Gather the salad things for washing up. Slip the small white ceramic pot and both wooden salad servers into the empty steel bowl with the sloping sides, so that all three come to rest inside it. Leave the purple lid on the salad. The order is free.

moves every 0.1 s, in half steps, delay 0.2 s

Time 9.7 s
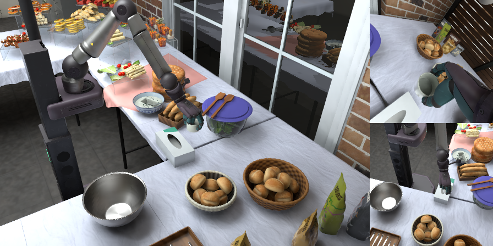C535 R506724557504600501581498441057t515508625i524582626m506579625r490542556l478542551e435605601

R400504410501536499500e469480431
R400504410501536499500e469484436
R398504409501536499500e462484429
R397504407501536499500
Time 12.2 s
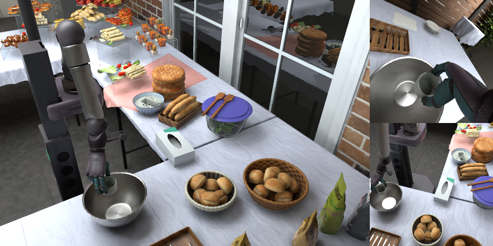C535 R421738476509600499495500400057t515509624i524582626m506579625r490543556l478542551e396605532

R503498503
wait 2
R500498503
hold
Rt500510500i499492499
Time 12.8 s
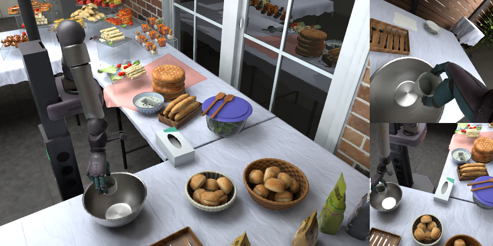C535 R422738476509600499495500400057t515509624i524582626m506579625r490543556l478542551e397605532

R500502503
R498522504
R498546504
R496578504e493564442
R496602504e495588429
R497618506e497604425
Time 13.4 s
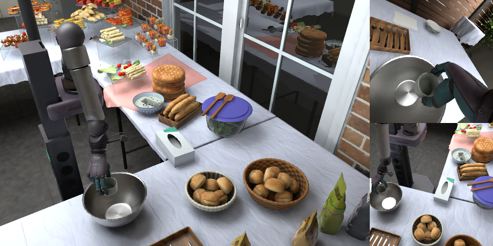C535 R422741477509600499495500400057t515508624i524581625m506579625r490543556l478542551e396608530

R498620504499500499500e496608430
R498606504e498600445
R500586503e499584460
R500562503e501562475
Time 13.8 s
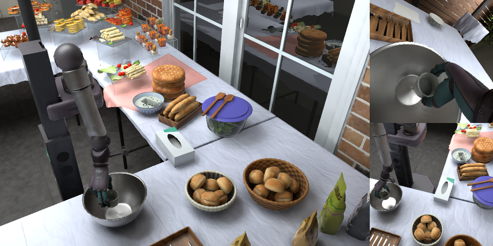C535 R421760477509600500495500400057t515508624i524581625m506579625r490543556l478542551e396624517

R500546503t501509500i499495500
R499526501t500503500i500498500m500499500
Rt500499500i500501500m500501500
Rt500497500i500503500m500503500
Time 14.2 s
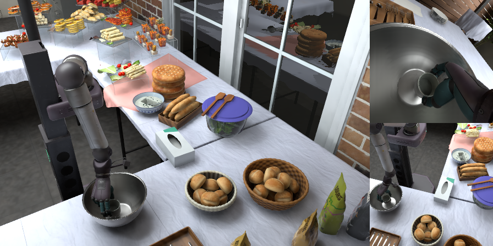C535 R421773477509600499495500400057t515508624i524581625m506579625r490543556l478542551e396637512

Rt500495500i500505500m500506500
Rt500491500i500511500m500513500r500499502l501498504
Rt500495500i500508500r500498506l500499503
Rt500499500r500499504l501498506
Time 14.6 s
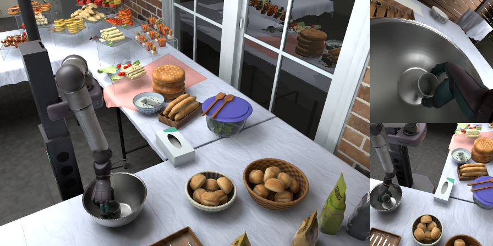C535 R421775477510600499495500400063t515505624i524584625m506581625r490543556l478542551e396638511

Rm500502500
Rr500500502l500500503
Rl500500502
Rr500500502l500500502
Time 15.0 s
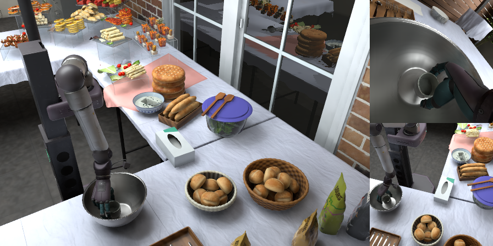C535 R421775477510600499495500400077t515501624i524592626m506592625r490541561l479539556e396638511

Rr500500502
Rr500500502
Rr500500502l501500501
R500486503
R497464503r500499501
R496430504t500511500i500489500m500488500r500499501
R493400507
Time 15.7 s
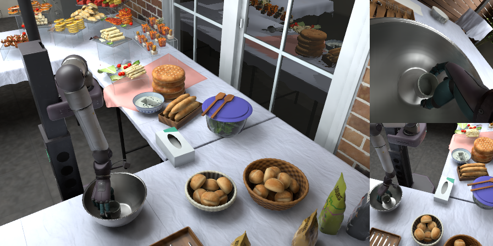C535 R421775477510600499495500400076t515501624i524592626m506592625r490541565l479539559e396638511

R494378511500498500500t500511500i500489500m500488500e493384558
R496368514500496500500t500510500i500490500e496378573
R503366521500494500500t500508500i500495500m500495500e500380586
R512370535500492500500t500502500i500495500m500495500e502386598
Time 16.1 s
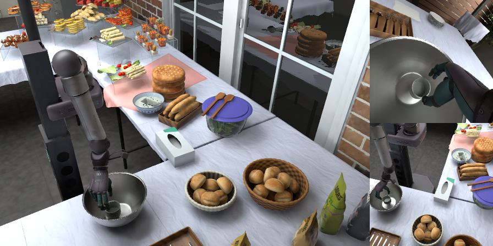C535 R420762478510600499495499400057t515510625i524583626m506582626r490540566l479539560e394624517

R529384552501488501500t500503500i500497500
R546402572500482503500i500496499m500498499
R564426588500478503500t501508499i499495499m500497499r500500498l500500498
R573446598499476501500t500501500i499500500m500499500r500500501l500499500
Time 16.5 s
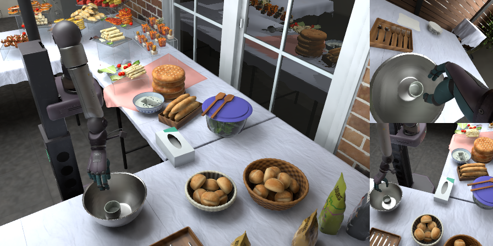C535 R422737483510600499499499400043t515517625i524575626m506575626r490540566l479539560e394603533

R578466604500476503500i500502501r500500501
R583478606500474503500l500500501
R585486609500474503500t500499500e538486554
R587492608499474501500e539490549
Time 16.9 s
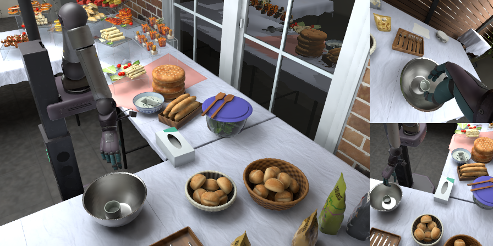C535 R432727497509600500511499401036t515522624i523572625m506573625r490540565l479539559e398594548

R585494609499474501500
R584496607500476500500
R584494607501476501500
R584496607500474503500
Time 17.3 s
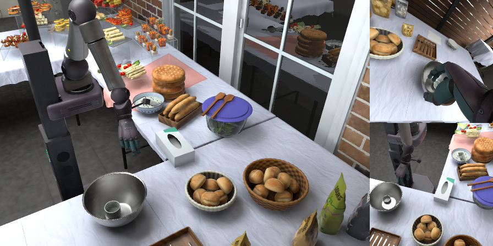C535 R449724518507600500528498404039t515520625i524574626m506573625r490540566l478539560e404592556

R587494608500474503500
R587496608499474501500
R585494606499476501500
R584494607499474501500
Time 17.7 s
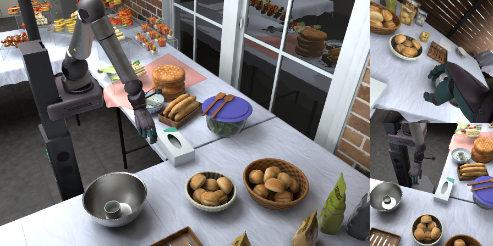C535 R463724537505600501543499410039t515520624i524574626m506573625r490540566l478539560e411592563

R584494607501474501500
R584494607501474501500
R585494606499476501500e541520522
R585496606499476501500e544524519
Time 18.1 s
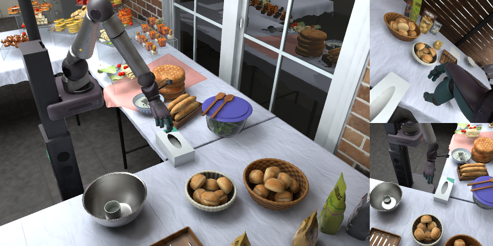C535 R477723553504600501554498416039t515520624i524574626m506573625r490540566l478539560e418594569

R585494606499474501500e546528521
R584494607500474500500e546528523
R584494607500474500500e546532523
R584494607500476500500
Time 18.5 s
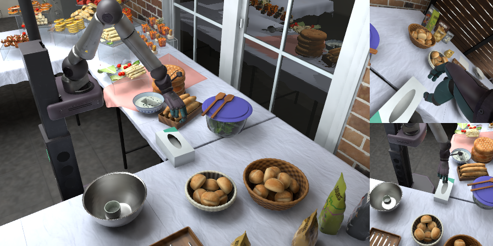C535 R493722574502600500568499426039t515520624i524574626m506573625r490540566l478539560e425598573

R584496605500476503500
R583496606500476503500
R584500605500478500500e552550531
R583504606500480500500e555558534
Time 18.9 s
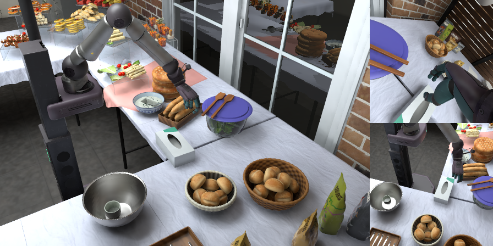C535 R508722593501600501578499437039t515520624i524574626m506573625r490540566l478539560e434604578

R583510603500484500500e556566538
R580514600500488500500e553570546
R569518588500492500500e547568546
R553516571e538560541
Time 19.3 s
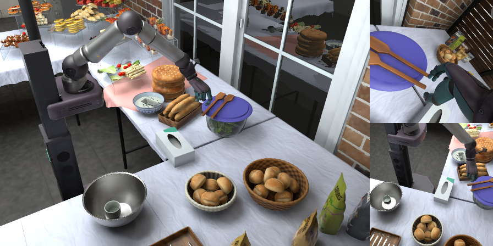C535 R521722609500600500585500447039t515520624i524574626m506573625r490540566l478539560e443614584

R533512546
R516506523
R505500506
hold
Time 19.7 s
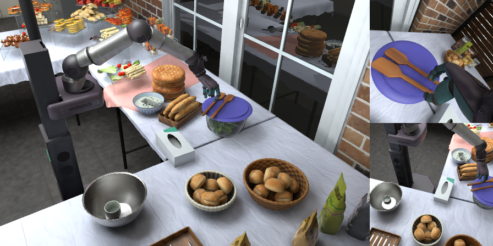C535 R534726625499600500587501451039t515520624i524574626m506573625r490540566l478539560e450624591

hold
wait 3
R496498496
hold
hold
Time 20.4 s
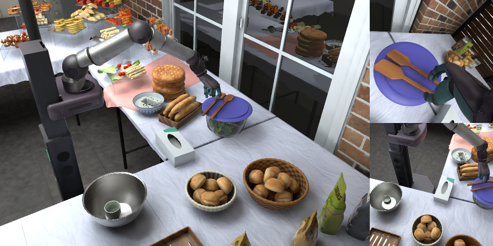C535 R535726626500600500587500451039t515520624i524574626m506573625r490540566l478539560e450625592

hold
hold
R497518500
R496538498500498500500
R496550498
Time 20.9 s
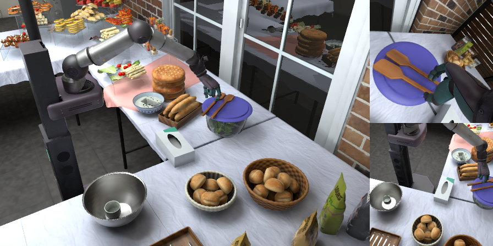C535 R534726626500600500587500451039t515520624i524574626m506573625r490540566l478539560e450625592

R497546500
R497542500
R497536500
R497524500
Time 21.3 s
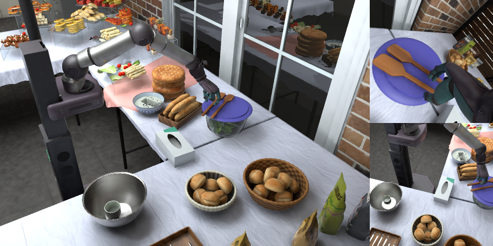C535 R534732626499600500587501451039t515520624i524574626m506573625r490540566l478539560e452628593

hold
hold
Rt500506500i500494500m500495500
hold
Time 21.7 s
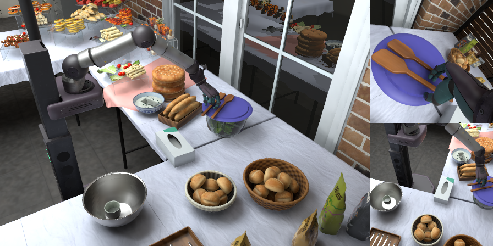C535 R534738626500600500587500451039t515520624i524574626m506573625r490540566l478539560e453631594

Ri500493500m500495500
Rt500505500i500493499m500495500
R497502500500500500500t500499500i500492499m500495500
Ri500498500m500497500
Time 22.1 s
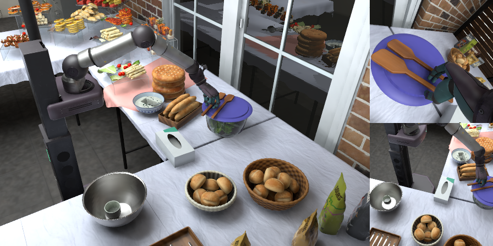C535 R534738625500600500587500451029t515525625i524570626m506569625r490540566l478539560e453631594

Rt501509498i499495499m500497499r500500499l501500499
Rt502520495i498493498m500495497r500500497l501500497
R496498498t503526492i498489496m499492496
R493480495t502523493r500500497e495490488
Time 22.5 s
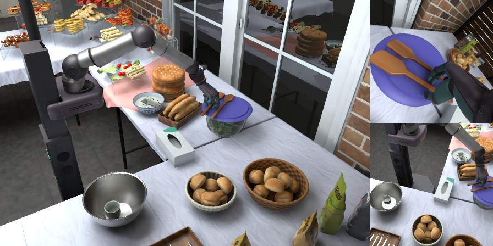C535 R534738625500600500587500451028t515523625i524567626m506566626r490540566l479539560e453631595

R492458491i499487496m499490496r500500497l501500497e490476482
R493442490e484466479
R492444491r500500497
R495462494r500500497l500500498
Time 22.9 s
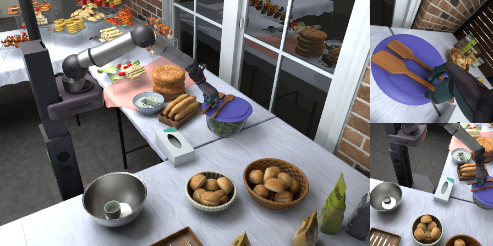C535 R534736625500600500587500451025t515527624i524567625m506566625r490540563l479539557e452629593

hold
hold
Rr500501498l500501498
R497498500
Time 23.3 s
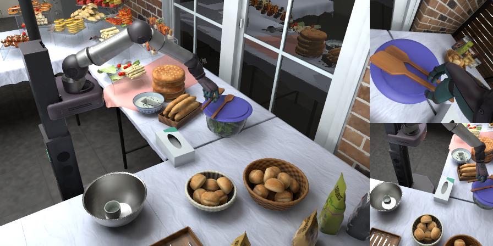C535 R533728624500600500587500451025t515527624i524567625m506566625r490540559l479539553e450625591

hold
R489496491r500501499l500501499
R476490473
R457484447500502500500
R439478423499506501500r499501499l500501500e462444459
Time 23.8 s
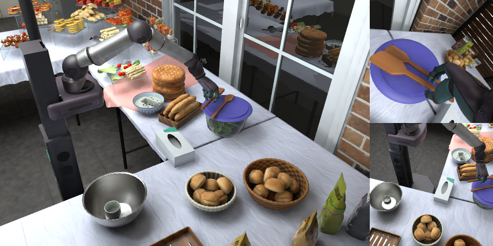C535 R533728624500600500587500451025t515527624i524567625m506566625r490541557l479540552e450624591

R424478407498508504500e456440454
R416480401497512506500e451442452
R413484398495514507500
R414488397495518510500
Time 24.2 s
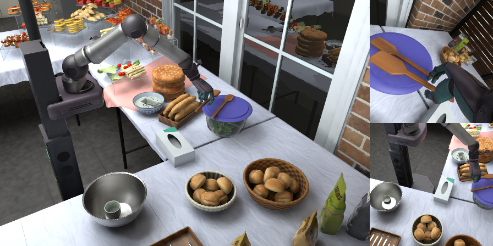C535 R524725612499600499586500449025t515527624i524567625m506566625r490542556l478542551e444615585

R413492395495520510500
R413494395494522511500e458462468
R413496395494524511500e459466470
R414496397494524511500e460470468
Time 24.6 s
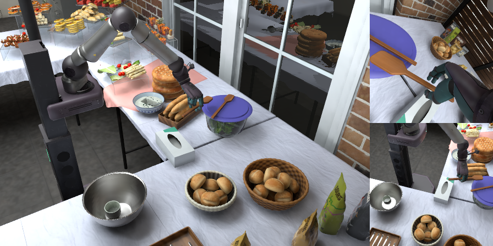C535 R509723594494600497581503441025t515527624i524567625m506566625r490542556l478542551e435606578

R414496397494524511500e459472472
R413494395494524511500e460474474
R413496395494524511500e460476477
R413496395494524511500e463480477
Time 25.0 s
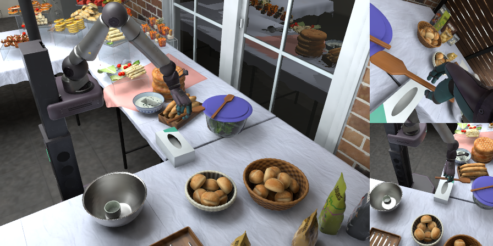C535 R494722576488599495571505430025t515527624i524567625m506566625r490542556l478542551e428600573

R414496397494524511500e463482477
R414496397494522511500e466484477
R415496394491522511500e467486479
R413496395491522511500e469488477
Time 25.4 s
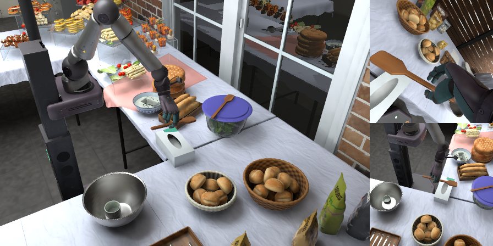C535 R481722559482598494561507421025t515527624i524567625m506566625r490542556l478542551e421596569

R413496395492524510500
R413496395494524511500
R413496395494524511500
R413496395494524511500e477498472
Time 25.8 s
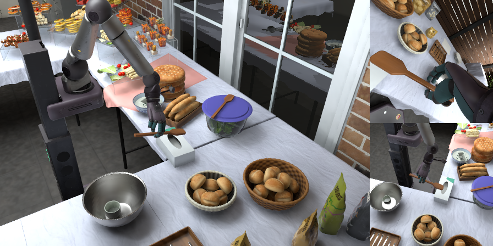C535 R464721539474596492548506412025t515527624i524567625m506566625r490542556l478542551e415594565

R413496395494524511500e477500469
R415496394494524511500e480504466
R416496395492522510500e485506468
R414496397492522510500e486510467
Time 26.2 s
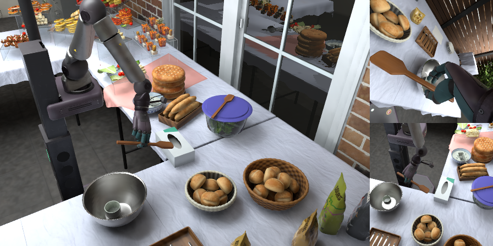C535 R449721520466594494534506406025t515527624i524567625m506566625r490542556l478542551e411593560

R414498397492522510500e488512465
R413502395494522511500e491518460
R413506395492522510500e492522456
R413510395492522510500
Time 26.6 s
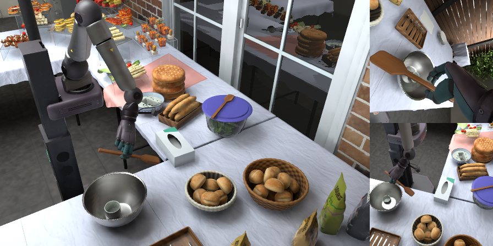C535 R435720502460591495521504402025t515527624i524567625m506566625r490542556l478542551e409595554

R416514398494520508500t503522493i497487496m500491497r500501499
R420520403495516507500
R429522416495512507500e494534452
R442520433496508504500
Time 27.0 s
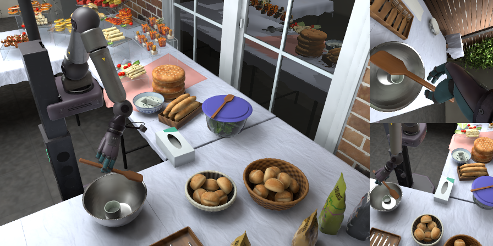C535 R420722483454589498507501400025t515527624i524567625m506566625r490542556l478542551e408599546

R461514457497506503500
hold
R495502494
hold
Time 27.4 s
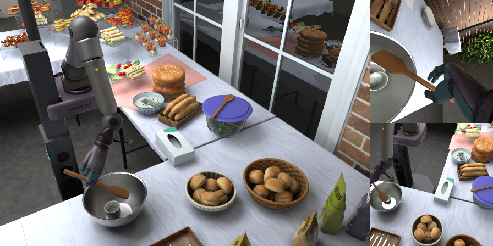C535 R410725471451587499501500400025t515527624i523567625m506566625r490543556l478542551e407604539

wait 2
R500498503
hold
R500498506
hold
R501498504
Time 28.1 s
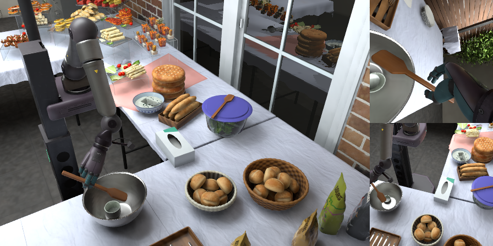C535 R408726469451587499501499400025t515527624i523567625m506566625r490543556l478542551e407605538

hold
hold
R500522503
R503548503501498499500
R506584503501496499500e534556463
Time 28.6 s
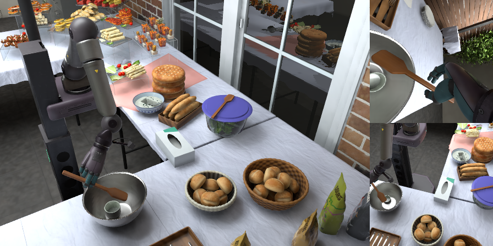C535 R409726470451587499501499400025t515527624i523567625m506566625r490543556l478542551e407605538

R510604502501496499500e540574455
R511610503e542580457
R511598503e539578465
R508576503e531562475
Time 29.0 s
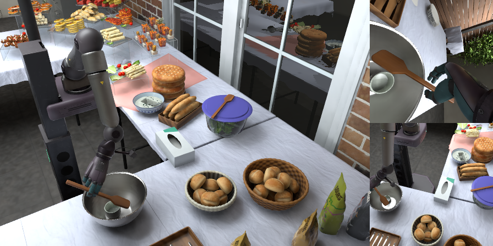C535 R410738470451587499502500400025t515527624i523567625m506566625r490543556l478542551e412613533

R506554503t501517496i499490498m500493498e523546484
R501530501t500506499i500497499m500498499e510524491
Rt500499500i500501500m500501500
R499502501t501497500i500503500m500503500
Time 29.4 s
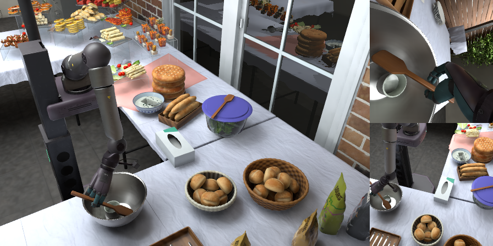C535 R411753470452587499503500400025t515527624i523567625m506566625r490543556l478542551e418625528

Rt501495500i500505500m500505500
Rt501495500i500506500m500507500r500500503l501498503
Ri500504500m500505500r500499504l500499503
Rt500498500r500498507l501498505
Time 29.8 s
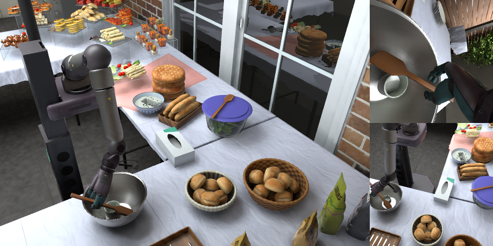C535 R411755470452588499503500400033t515522624i523571626m506570625r490543556l478542551e418626528

Rr500499504l500499503
Rr500500504l500500502
Rr500500502l500500502
Rr500500502
